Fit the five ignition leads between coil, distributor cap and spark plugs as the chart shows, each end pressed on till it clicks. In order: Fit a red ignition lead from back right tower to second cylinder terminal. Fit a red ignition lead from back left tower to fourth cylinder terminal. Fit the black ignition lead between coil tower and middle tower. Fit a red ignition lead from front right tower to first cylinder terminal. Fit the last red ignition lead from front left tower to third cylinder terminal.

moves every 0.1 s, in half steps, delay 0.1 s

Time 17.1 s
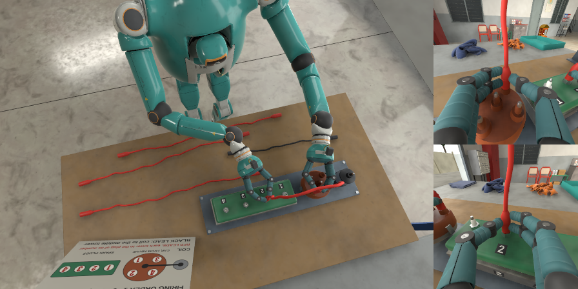C570 R543706279548521415413497450008t500488644i512514646m488512646e447705356 L586702284486519403401503514008t500513644i512487646m488489646e592704414

hold
R500510496
hold
hold
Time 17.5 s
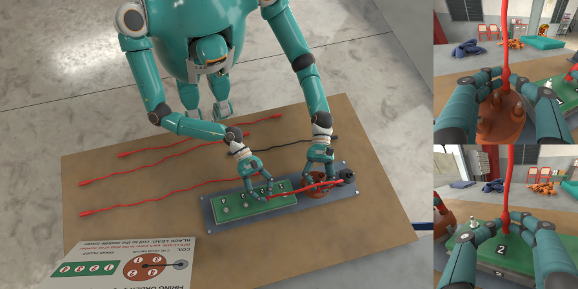C570 R543706279548521415413497450008t500487644i512513646m488512646e447706356 L586702284486520403401503514008t500513644i512488646m488489646e592705414

R501502498 L501502498502500501500
R500496500t500529483i500475488m500477488 L502494501t500472483i500524488m500523488
R500496500500500500500t500510496i500491497m500492497 L502494501500500500500t500490496i500509497m500508497
Rt500499500i500501500m500501500 Lt500501500i500499500m500499500
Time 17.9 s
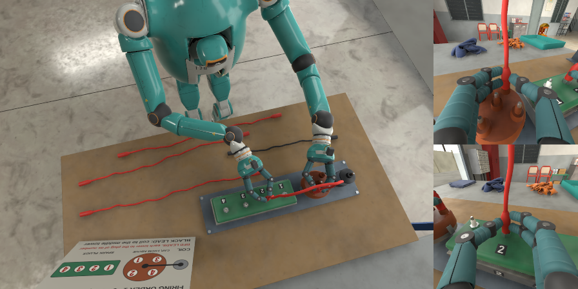C570 R543706279548522415413497450008t500487644i512513646m488512646e447706355 L586702284486520403401503515008t500514644i512488646m488489646e592705414

Rt500498500i500502500m500502500 Lt500502500i500498500m500498500
Rt500497500i500503500m500503500 Lt500502500i500497500m500497500
hold
Ri500502500 Lt500500499
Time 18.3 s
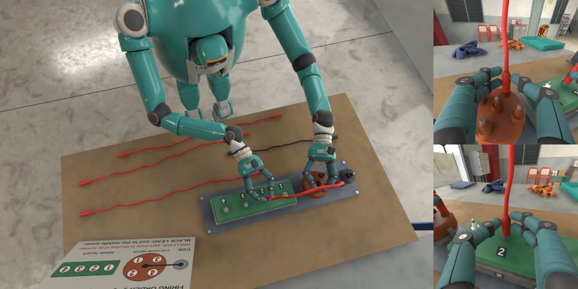C570 R543704279548521415413497450015t500484645i512516647m488515646e447705355 L586700284486519403401503514014t500517644i512485646m488486646e593704414

Rm500502500
R497502501t500499500i500501500m500502500 L499504502
R488492512505498503500t500498500i500501500m500502500 L498494515505502499500e503504507
R473480521509496508500t500498501 L499480530512504495500
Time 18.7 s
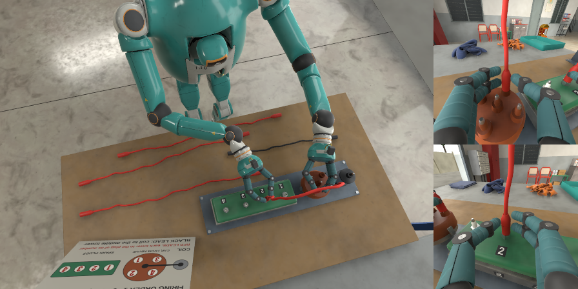C570 R543704279548522415413497450017t500483645i512518647m488517646e447705355 L586700285486520403401503515015t500517644i512484647m488485646e592704414

R452472530511494516500m500501500e447484476 L492472542520506491500t500500501i500498500m500497500
R432468532516490521500e428472469 L482470550523508488500t500501501
R414474531518486525500e413466467 L474474552525512485500t500502502i500498500
R403480526519484527500t500498500i500502500m500503500e403460471 L469480549526514483500t500504501i500497500m500496500
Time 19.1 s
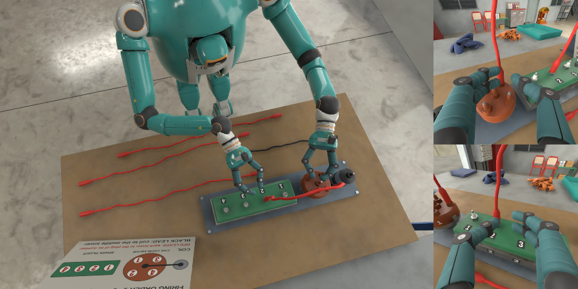C570 R531698286550535421418492444020t500481646i512518647m488518646e436702350 L583694295483535408402508520018t500518644i512483647m488483646e597702418

R396484522518482529500e399454477 L466486545528514484500i500497500
R395486519516480528500t500498500i500502500m500502500e400450485 L465486544526516483500
R396492515515482525500e399448494 L462494540526516483500
R393494511513482524500 L461496538524516484500
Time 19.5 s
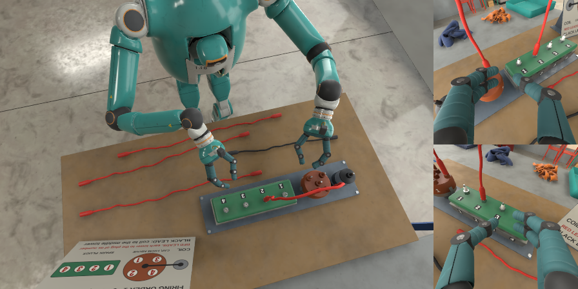C570 R508695291551554433429482432024t500479646i512520647m488520646e414693346 L576691305480555419407515533024t500521645i512480647m488480646e604693418

R392494510513482524500 L462496536521516484500
R393500508513482524500 L462502536523514485500
R395500508512482523500 L461504535523514485500
R395504508512482523500 L460504532521514484500
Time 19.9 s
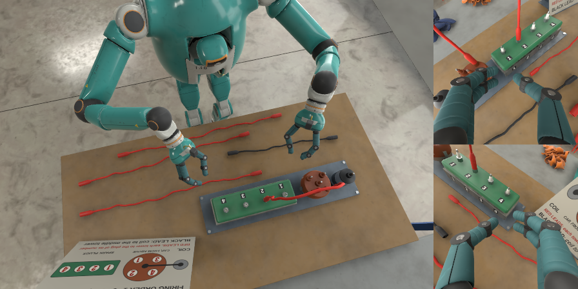C570 R485694294548569445443477421025t500479646i512520647m488520646e393681348 L567691314479570431413519546025t500521645i512480647m488480646e607686414

R394506507512482523500 L460508532521514484500
R395506505510484522500e432442536 L462510533521514484500e492484474
R397508504510484522500 L463510531518516485500e489488475
R396510503510482522500 L461512530518516485500
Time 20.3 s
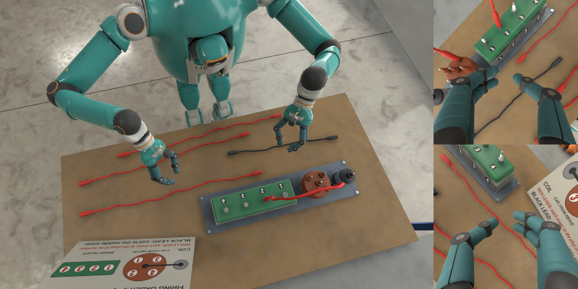C570 R461696296541580457458475413025t500479646i512520647m488520646e377669355 L559693321482582445422522558025t500521645i512480647m488480646e606681409

R394510502508482521500 L462512529518514485500
R396514503508484521500 L462516529518514485500
R397514504508484521500 L462518529517514487500
R397516502508482521500 L462520529517514487500
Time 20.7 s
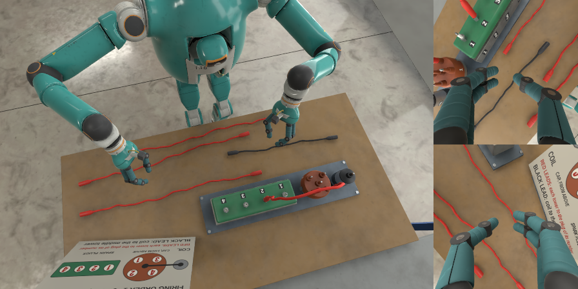C570 R438699297532589467474475407025t500479646i512520647m488520646e366659365 L551696328486590458431522569025t500521645i512480647m488480646e604678403

R397518502507482523500 L462520529516514484500e484484472
R397520502507482523500 L461522526516514484500e487472471
R398520500506482522500 L461524526515514486500e489466472
R400522501506482522500 L463526527515514486500e486466473
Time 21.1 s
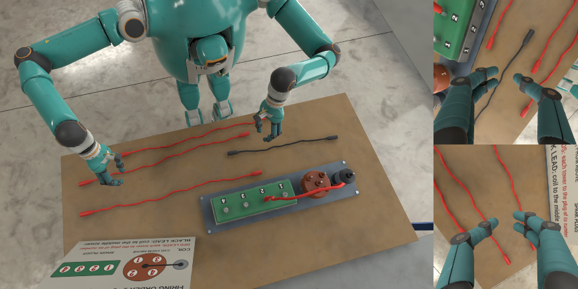C570 R415703297522595476491477403025t500479646i512520647m488520646e361651372 L543701335493595471442520579025t500521645i512480647m488480646e600674397

R400526501506482525500 L463530527516514484500e481470470
R400530501506482525500 L464532525516514484500e474470469
R401536499506482525500 L464536525517516482500e471466467
R405536499505482526500 L465540523516516481500e468462464
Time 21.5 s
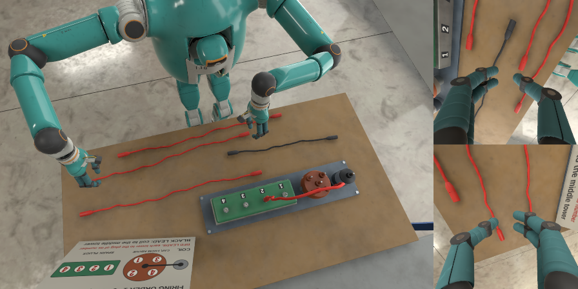C570 R393709297508598482509482402025t500479646i512520647m488520646e359646376 L535708341503598483453517587025t500521645i512480647m488480646e596667391

R419540499505482526500 L470544519516516481500e465470465
R437540500504482525500 L476540516516514484500e462488470
R461534500504484521500 L485534510513512487500e467496478
R479526499502490515500 L491528504509508489500e475494483
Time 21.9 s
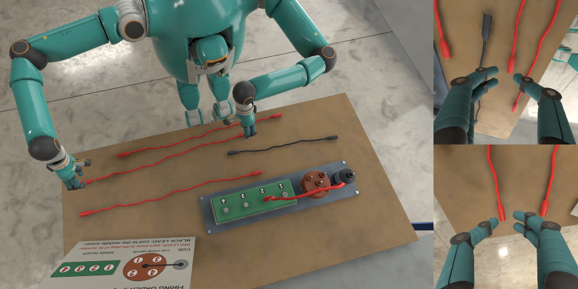C570 R376717297492599485525488404025t500479646i512520647m488520646e359648376 L529717346515599494465511593025t500521645i512480647m488480646e588661383

R491520499501494510500 L495520501507506492500e484492488
R498512499500496507500 L497512501505504496500e491490492
L500504500e497492498
hold
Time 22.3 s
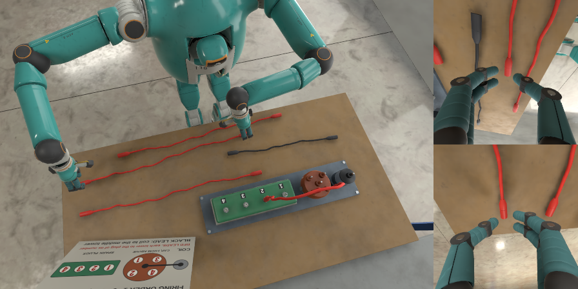C570 R374721297485598486530491405025t500479646i512520647m488520646e359650375 L529721346520598497470509595025t500521645i512480647m488480646e584659381

hold
R500502500 L500502500
hold
hold
R502520501502498501500 L502520501
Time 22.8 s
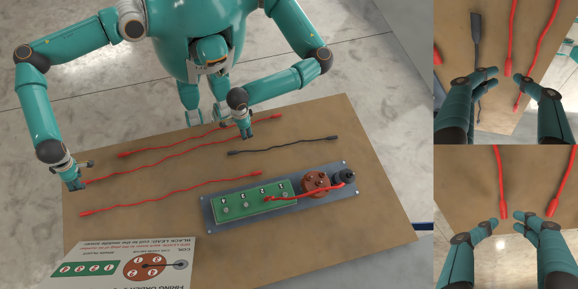C570 R374721297485598486530491405025t500479646i512520647m488520646e359651374 L529721346520598497470509595025t500521645i512480647m488480646e584659381

R503538502 L502538501
R504544500 L502542501
R503538499500498500500t500505500i500495500m500496500 L500534500t500496500i500504500m500503500
R500528500m500495500 L499528502i500505500m500504500
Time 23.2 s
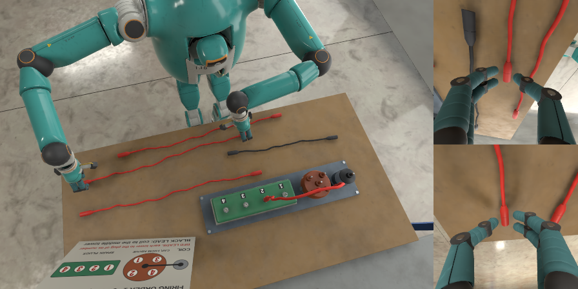C570 R374727297485598487531492405025t500479646i512520647m488520646e360655374 L529727346520598497470509595025t500521645i512480647m488480646e584663381

R500518500t500505500i500495500 L500518500t500496500i500505500
R500508500t500505500i500495500m500495500 L500508500t500496500i500505500m500504500
Rt500505500i500495500m500495500 Lt500496500i500505500m500504500
Rt500501500i500499500m500495500 Lt500496501i500505500m500504501
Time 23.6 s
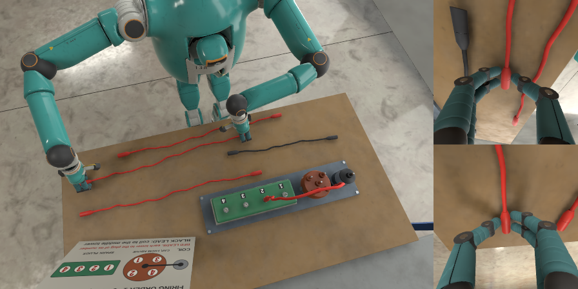C570 R375731297485598486532492406014t500484646i512515647m488515646e360657373 L529731346520598497470509595016t500517645i512485647m488484646e584665381

Rt500502499i500498499m500499500 Lt500501500i500500499m500504500
Rt500517492i500486494m500489495 Lt500499500i500503499m500501500
Rt500531482i500475488m500478489 Lt500484492i500514494m500511495
Rt500539473i500468482m500470483 Lt500470483i500526488m500522489
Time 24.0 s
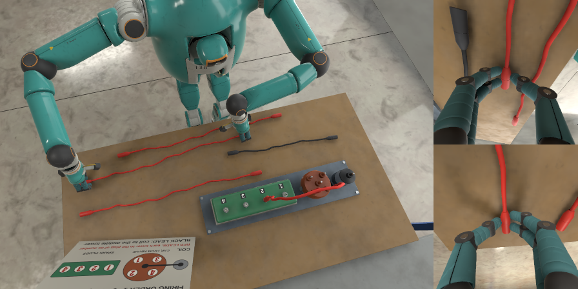C570 R375731297485598487532492406011t500485645i512514647m488513647e360658373 L529731346520598497470509595013t500516646i512485647m488486647e584665381

Rt500537474 Lt500461473i500532482m500530483
R500498500t500536475i500468482 L501498498t500463475i500532482
R503482499499504495500 L501480498498498503500
R505460499497508489500 L502458497495494509500
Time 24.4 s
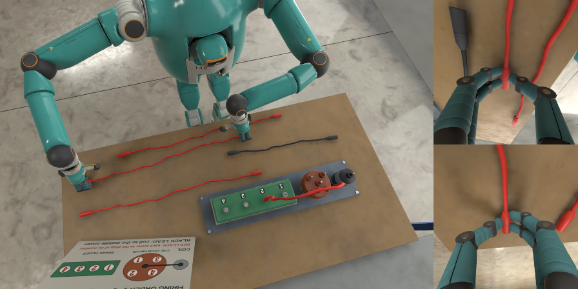C570 R375731297485598487532492406008t500488644i512513646m488512646e360657373 L529731346520598497470509595008t500513644i512487646m488488646e584665381

R510434499497512482500 L505436496489492514500
R519420500497514477500 L511420493487490518500
R532412498495518474500 L521410489487486522500
R544412496496520472500 L530412485486484524500
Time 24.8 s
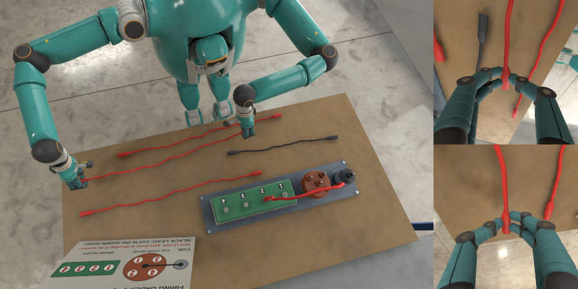C570 R377719296496599485523486404008t500488644i512513646m488512646e359650376 L530718345510599491463512592008t500513644i512487646m488488646e590659384

R554416495497522470500 L536418482485484526500
R560422494497522470500 L541424478485484526500
R564432494496522472500 L547432476486484524500
R571440493496522472500 L550438474486484524500
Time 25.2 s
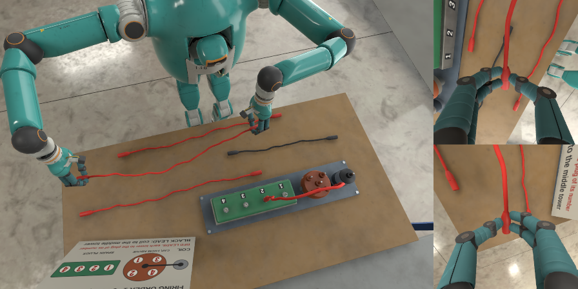C570 R389700295514597481503481402008t500488644i512513646m488512646e358642378 L537700341493598480450514585008t500513644i512487646m488488646e602652394

R577446492497522470500e503488499 L554446472486484524500
R583450489494524471500e503494495 L557452471486482524500
R588458489494524471500e502506492 L561458469483482525500
R590464489494524471500e503512488 L562462467483482525500
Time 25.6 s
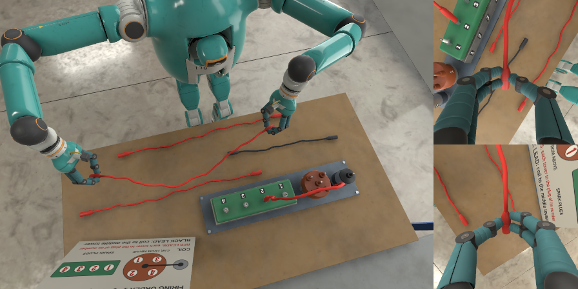C570 R406688293531592474481479404008t500488644i512513646m488512646e359639377 L548687334479592468437512576008t500513644i512487646m488488646e611650405

R593472488495524474500 L562470467484482523500
R594474486493524473500 L564472463482480522500
R597476485491524472500 L565476462482480522500
R599484487493524473500 L564484463483482520500
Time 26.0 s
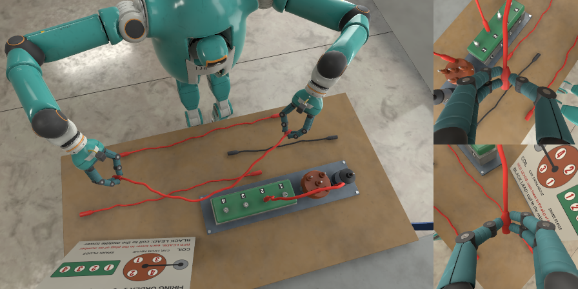C570 R427680291543583463459481411008t500488644i512513646m488512646e360643373 L562680326469582453424509565008t500513644i512487646m488488646e617652415

R602490484492524474500 L563488461482482519500
R602496484489524475500t500535476i500467481m500470482 L563494461481482521500
R604502482489524475500 L559500459481482521500
R602506481489522475500 L558502458480482518500
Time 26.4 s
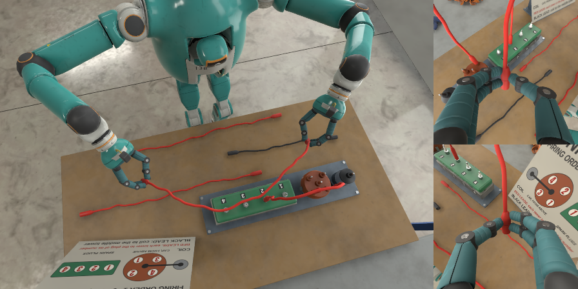C570 R449678287549571450441485421008t500488644i512513646m488512646e365651365 L575677317464570438415504553008t500513644i512487646m488488646e620656422

R602510481488522474500 L553506457479482516500
R601516479487522476500 L552512456479482516500
R600520476484520476500 L548518454476484516500
R599524475484518476500 L544524454475486515500
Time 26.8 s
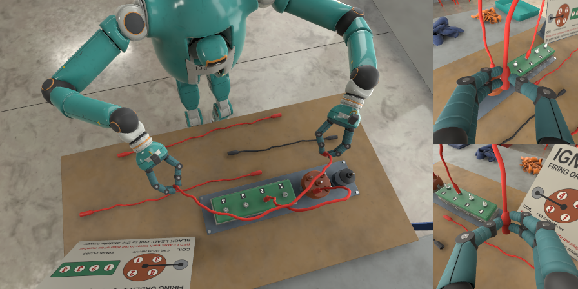C570 R472680283552556436426491433008t500488644i512513646m488512646e378667353 L587677307465554423409499541008t500513644i512487646m488488646e620662424

R595534473483518478500 L538528452474486512500
R589536471480518479500 L530532453475488511500
R582540472479514481500 L522534455476490509500
R572542473480510483500 L517536459477492507500
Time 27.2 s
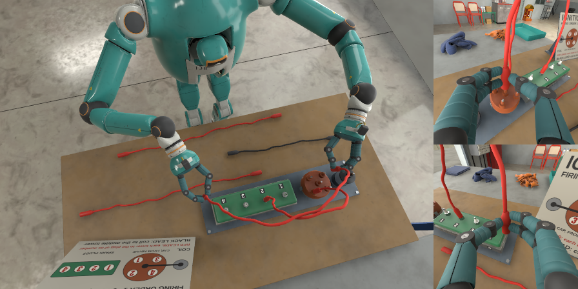C570 R494685277551538423417497444008t500488644i512513646m488512646e398687348 L596683296469535412405497532008t500513644i512487646m488488646e616674422

R553536478484508488500e560550517 L510532467481494505500
R536530482486504492500 L504526474485496502500
R524520487489502496500 L500516484490496501500t500465476i500533481
R514520492494502499500 L499518490495498501500
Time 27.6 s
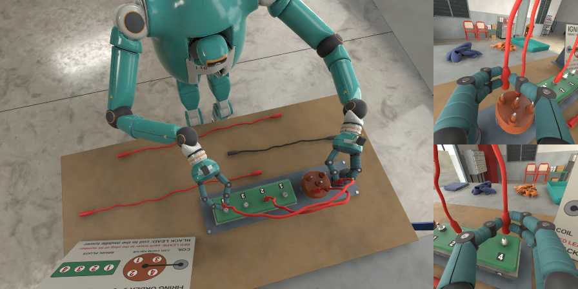C570 R506692271549523416414500449008t500488644i512513646m488512646e413699350 L599688289472520406404497528008t500513644i512487646m488488646e610684418

R507506497
L499504497
L500500500
hold
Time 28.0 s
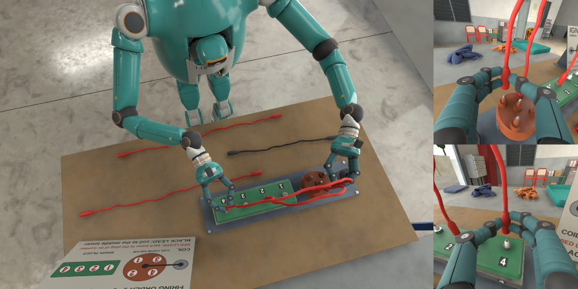C570 R508694271549520415413499450008t500488644i512513646m488512646e416702352 L598691287472518406404498528008t500513644i512487646m488488646e607687417

hold
hold
hold
hold
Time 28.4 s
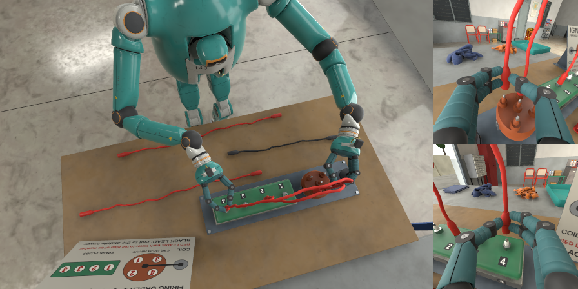C570 R508694271549520415413499450008t500488644i512513646m488512646e415702352 L598691287472518406404498528008t500513644i512487646m488488646e608687417

Rt500535477m500471483
hold
hold
R500508500 L500508500
R500518500499500502500 L500522500500500496500
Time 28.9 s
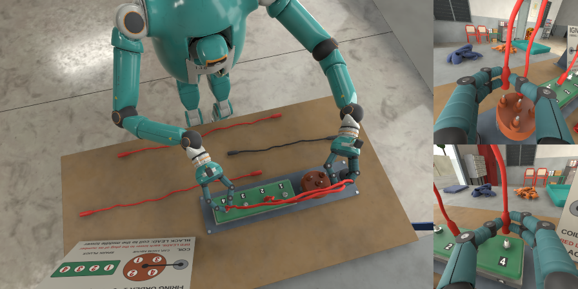C570 R508695270549520415413499450008t500488644i512513646m488512646e415702352 L598691287472518406404498528008t500513644i512487646m488488646e608687417

R499524502 L498526499
R501520503 L498520499
R502518501 L500518500501500498500
R500520500 L500522500
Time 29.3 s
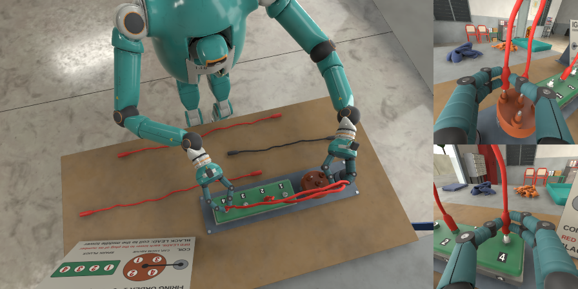C570 R508699271548520415413498450008t500488644i512513646m488512646e416704354 L598696287473519406404500528008t500513644i512487646m488488646e606689417

R498528499 L500528500
R501534498e500510507 L500534500
R502532497502500501500 L499534497503500499500
R502536497505500503500 L498538496505500499500
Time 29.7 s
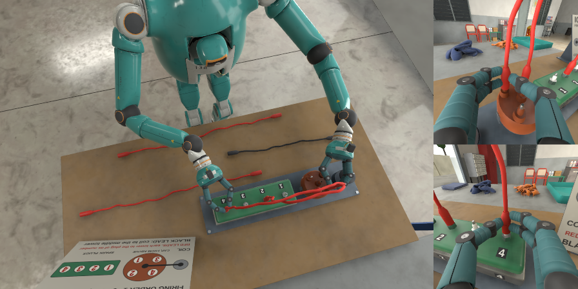C570 R508704271549519415413498450008t500488644i512513646m488512645e416706355 L598701287473519406404500528008t500513644i512487646m488488646e604692416

R503538495505500503500 L499540495505500499500
R501540494507500504500 L499542495507500500500
R501540494t500536475i500468482m500471484 L500538493t500464475i500532482
hold
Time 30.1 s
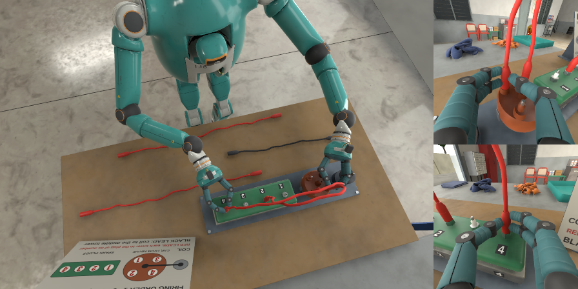C570 R508706271549520415414497450008t500488644i512514646m488512645e417706356 L598703287474519406404501527008t500513644i512487646m488488646e603693415

R503526495 L499528495
R502518497503502502500 L500520496504502500500
R502512497 L500514496
R500510496 L500512496
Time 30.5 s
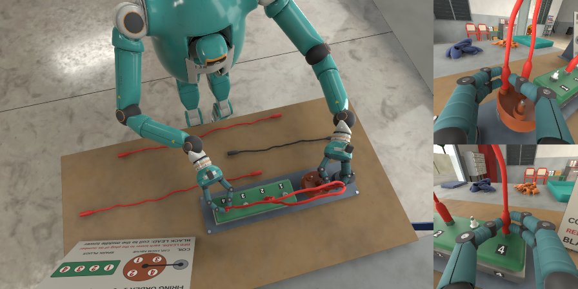C570 R508706271548520415413497450008t500488644i512514646m488512646e417707356 L598703287473519406404500528008t500513644i512487646m488488646e603693416

R500508496 L500510496503500499500
R502508497502500501500
hold
hold
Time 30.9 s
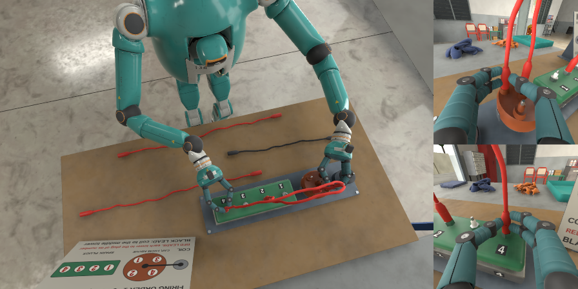C570 R508706271548520415413497450008t500488644i512514646m488512646e417707356 L598702287473519406404500527008t500513644i512487646m488488646e604693416

R499502497 L499502497502500501500
R498496499500500500500t500528483i500475488m500477489 L500494500t500472483i500525488m500522489
R498494499t500510496i500491497m500492497 L499492502t500490496i500509497m500508497
Rt500499500i500501500m500501500 Lt500501500i500499500m500499500
Rt500498500i500502500m500502500 Lt500502500i500498500m500498500
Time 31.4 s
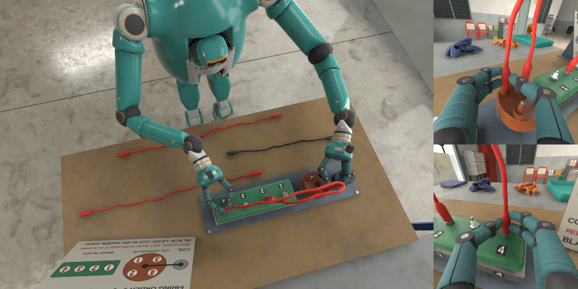C570 R508706271548521415413497450009t500487644i512514647m488512646e416707356 L598702287473520406404500527009t500513644i512487647m488488646e605692417

Rt500498500i500503500m500503500 Lt500503500i500497500m500497500
Ri500503500 L498508499500500500500i500497500
L498514499
Rt500500499m500501500 Lt500499500
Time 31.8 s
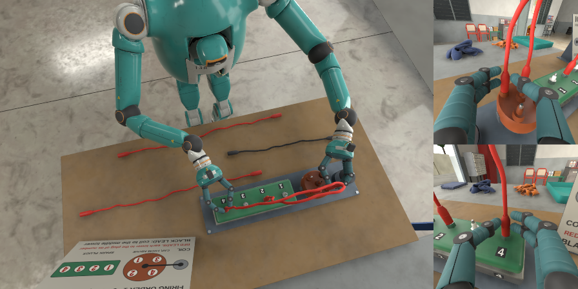C570 R508704271548520415413497450015t500484645i512516647m488515646e416706356 L598700287473519406404500527015t500516644i512484647m488484646e605692417

R499504502 L501502503
R495492513505498503500 L504490516507502497500
R488478528511496509500e471470483 L507478532511504493500t500500499i500498500
R489468542514492515500t500499501i500501500m500501500e464454471 L510468546517508487500t500502500m500499500
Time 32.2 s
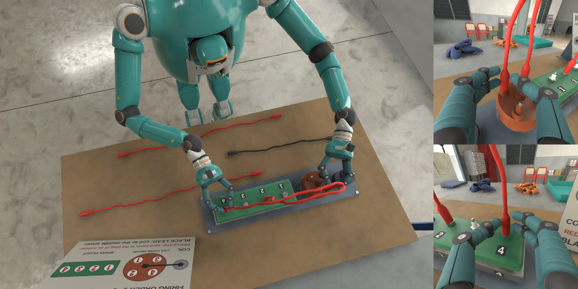C570 R508704272548522415413497450016t500484644i512517647m488516646e415706355 L598700289473521406404501528015t500516644i512483647m488484646e607690418

R490468548517490522500t500498501m500502500e467446466 L511470556522510483500t500503501i500499500m500498500
R495474551520488526500t500498501e477442465 L512478558526512480500
R500474551519484527500t500496501i500502500m500504501 L511478556527516479500t500504501i500498500m500497500
R504484549519482530500i500502500 L511484553525518478500
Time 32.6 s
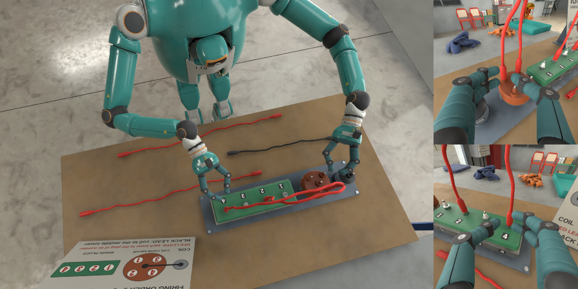C570 R506697282550539422418491443018t500482645i512518647m488517646e408694348 L601694300470539413407508535019t500518645i512482647m488482646e616677426

R506490545519482530500 L510492550525518478500m500498500
R508492545519482527500m500501500 L512494547525518478500
R511494544519482527500t500499500 L513496545525518478500t500501500
R512498542518480529500 L514500543523518477500
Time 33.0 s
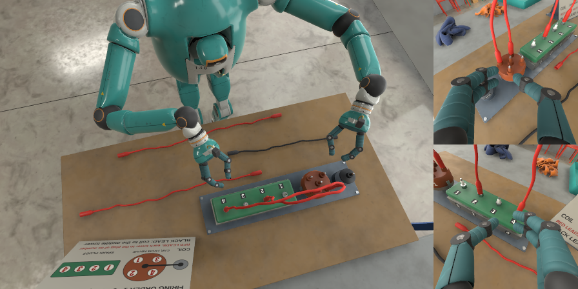C570 R507694293549559436430482431024t500479645i512520647m488520647e409683342 L603691312468559426414515549024t500521645i512480647m488480646e621667429

R515502541518480529500 L513504540523520477500
R515506541516480528500e531462479 L514510539523520477500
R516508540516480528500 L514512539521520476500
R517510538516480528500 L517514538521520476500
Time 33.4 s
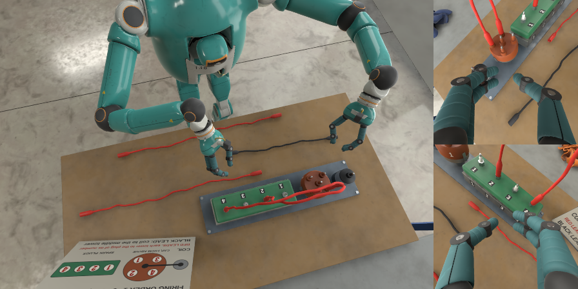C570 R509695303542576451446477419025t500478645i512520647m488520647e415675337 L607692322471576442426520564025t500522645i512480647m488480646e622660429

R519514539516480528500 L518518536521520476500
R517518538513480529500 L518522532521520476500
R518520536513478529500 L519524530521520476500
R519524535513478529500 L519528530520520475500
